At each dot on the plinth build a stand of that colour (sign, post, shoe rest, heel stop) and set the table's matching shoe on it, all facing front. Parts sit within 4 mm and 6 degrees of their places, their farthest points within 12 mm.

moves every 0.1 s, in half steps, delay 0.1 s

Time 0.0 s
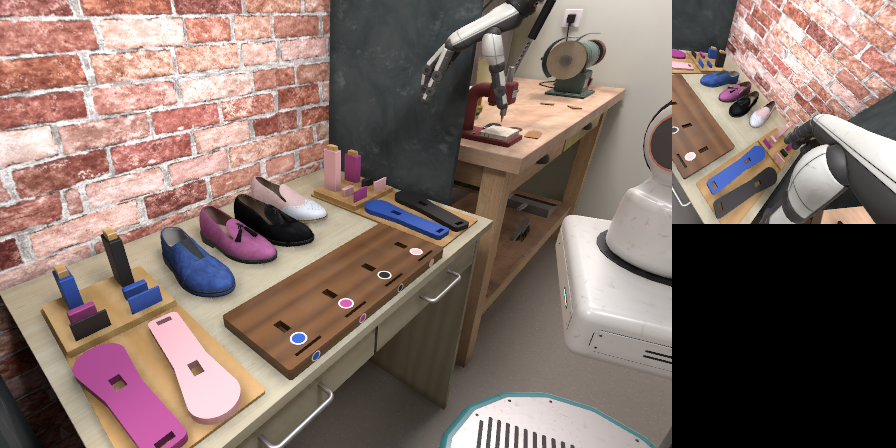C528 R571543479500600500408500540136t521485675i530648677m506649678r482650673l460647646e621448374

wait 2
Ri501500500m501500500r500485502l500497502
Ri503500500m502500500r501441491l502469509
Ri503500500m503500500r502417458l509424494
Rr503430425l510414454
Rr502469435l506446436
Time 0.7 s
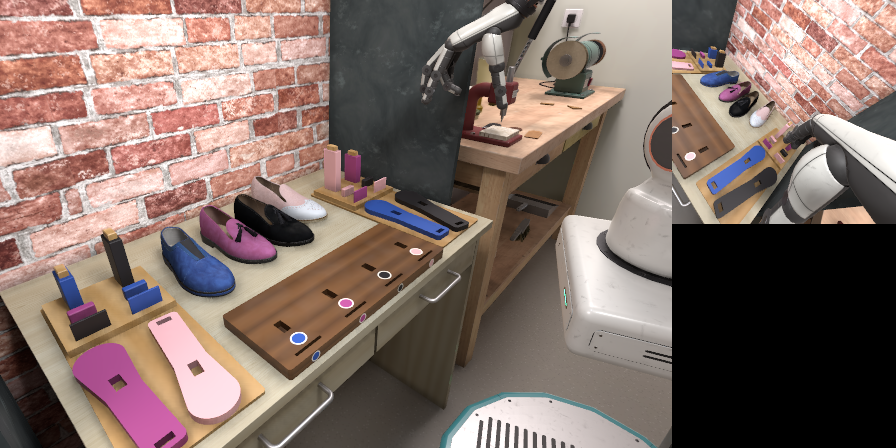C528 R571543479500600500408500540136t521485675i533648677m509649678r484562629l468569637e621448374

Rl501487452
Rr501500491l499502479
Ri501500500r501500497l501500495
Rl501500497 B501503497
Rl501500497 B504512491
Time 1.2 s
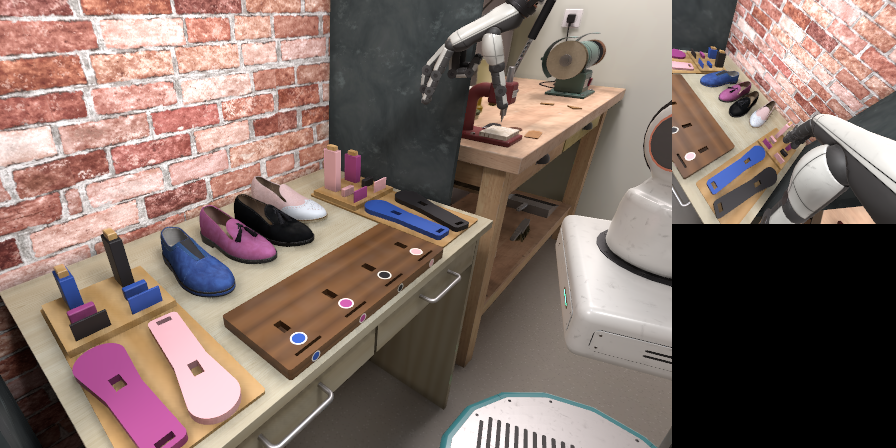C528 R571543479500600500408500540136t521484675i534648677m509649678r486557594l469554588e621448374

B509524482
R497498495 B514535474
B517544467
Rl501501500 B520551461
B522555457
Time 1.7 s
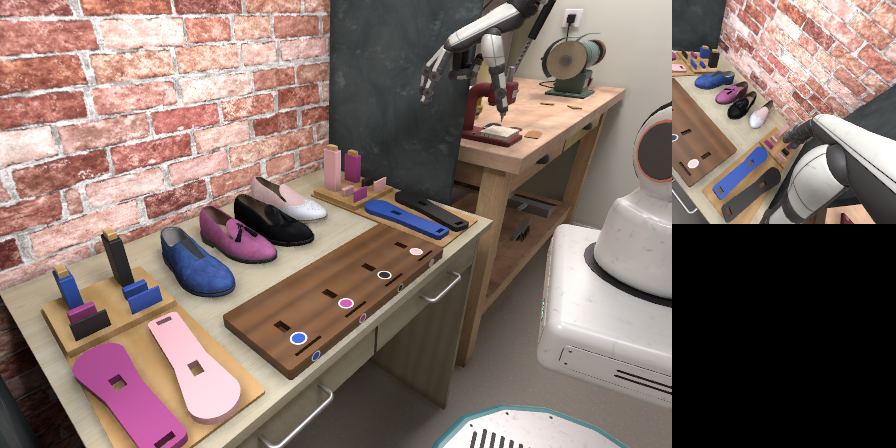C528 R568543470499600500413500549136t521484675i534648677m509649678r486557594l470555585e607448360

B524558454
B524559454
B523556456
B521552459
B518546464
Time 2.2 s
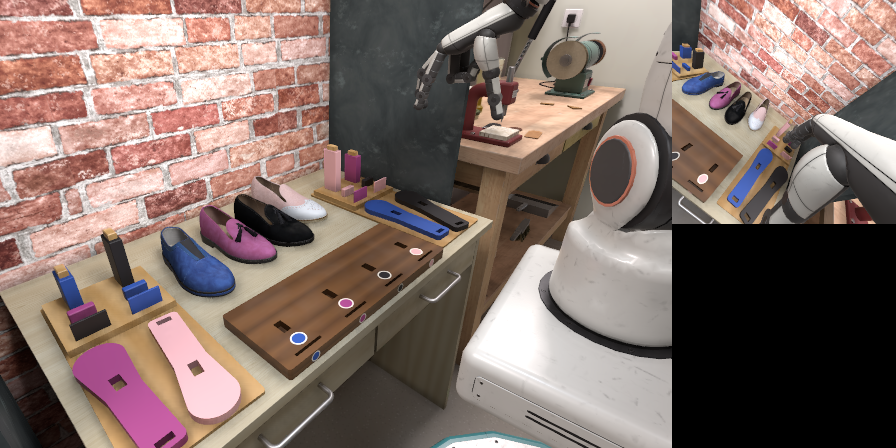C528 R561543457500600500423500563136t521484675i534648677m509649678r486557594l470556585e581448343

B514536472
B510525481
B505514489
hold
hold
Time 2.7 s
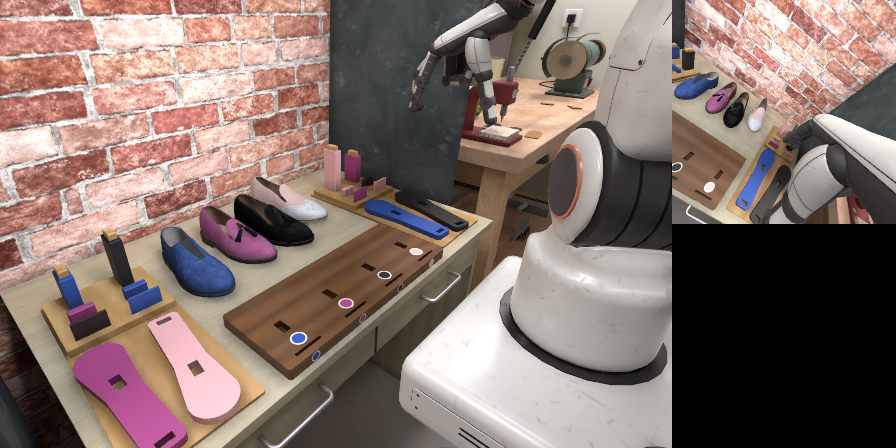C528 R558543452500600500427500568136t521484675i534648677m509649678r486557594l470556585e571448337

hold
hold
hold
R496508507t500505501i500492501m500495500
R492518521t500510501i500487501m500489500
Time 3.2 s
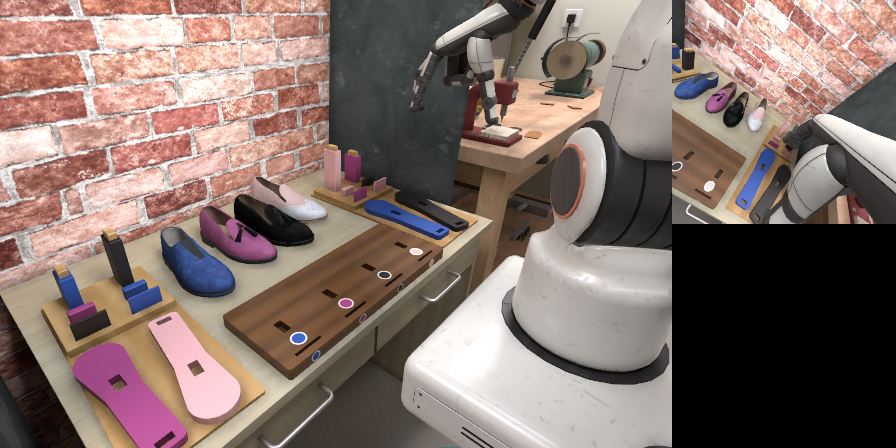C528 R558544453500600500427500568136t521485676i534646678m509648678r486557594l470556585e571448338

R484536537t500511501i500486500m500488500
R476552554t500513500i500489500m500488500
R471564569t500512500i500488500m500488500
R467570577t500512500i500487500m500488500
R465572580502500500500t500513500i500488500m500488500
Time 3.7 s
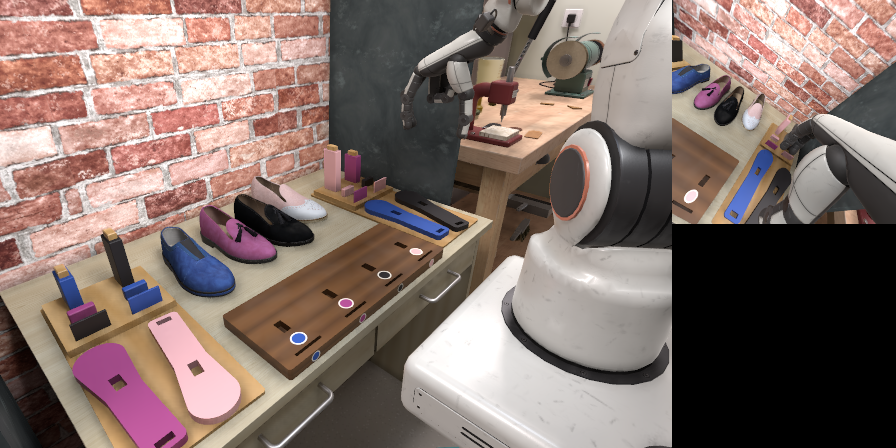C528 R552558469500600498427501568099t522505677i534623678m509628678r486557594l470556585e572450358

R464574582t500512500i500488500m500488500
R464572584t500511500i500488500m500488500
R466570583t500510500i500488500m500488500
R464570582t500510500i500488500m500488500
R464572582t500510500i500488500m500488500
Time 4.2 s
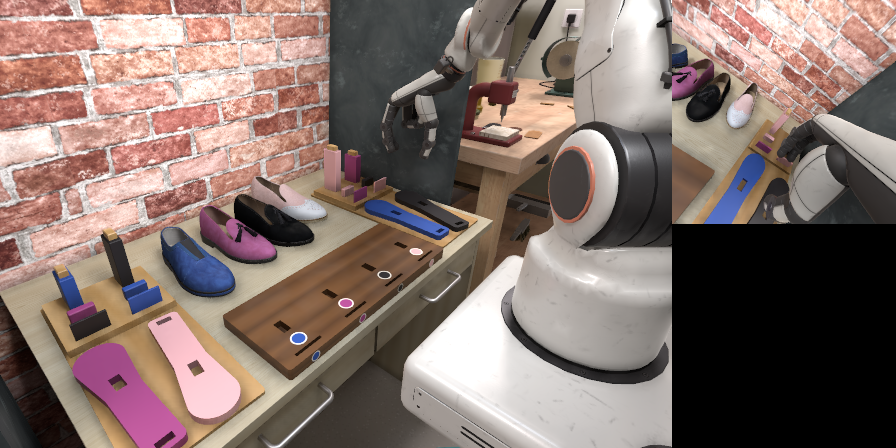C528 R542578492500600497426502568062t522523677i534604678m509608678r486557594l470556585e570462386

R464572584t500509500i500488500m500488500
R466570583t500510500i500494500m500488500
R468562573t500510500i500495500m500495500
R472554564t500510500m500495500
R479540549t500504499i499495499m500496499r500500499l500500499
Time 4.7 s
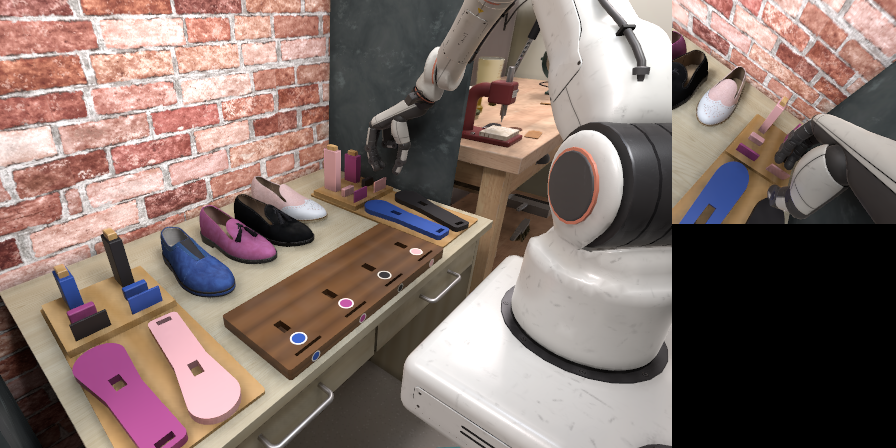C528 R533597513500600497426502568033t522538677i534592678m509594678r486557594l470556585e566482407

R485526534504500501500t499500500i500499500m500498500r499500500
R492510517t500502500i500499500m500499500
Rt501512498i500496499m500495499r500501497l500500498
Rt500501500i500501500m501500500r500501500l500500501
Rt500499500m500501500r500500501l500500501
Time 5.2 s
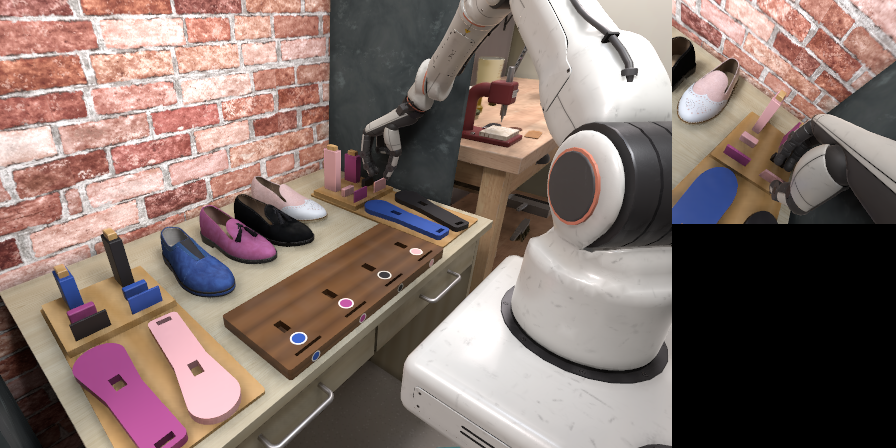C528 R531601518500600499426501568020t522546675i533588677m509589677r486557592l470556583e565487410

hold
hold
hold
R501494496
hold
hold
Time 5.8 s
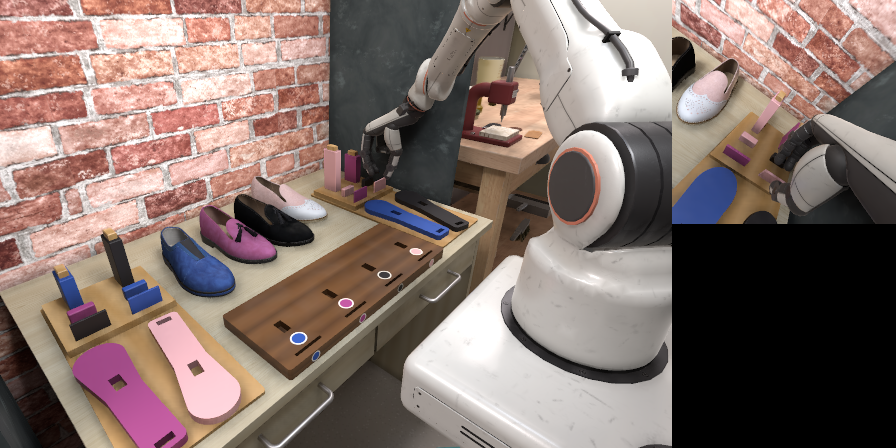C528 R531600518500600499426500568027t522542676i534591678m509591678r486557594l469556585e565486410

hold
R500516500t500504500i500495500m500496500
R502532502502500500500
R502536500i500495500m500495500
R502524498t500503500i500495500m500495500
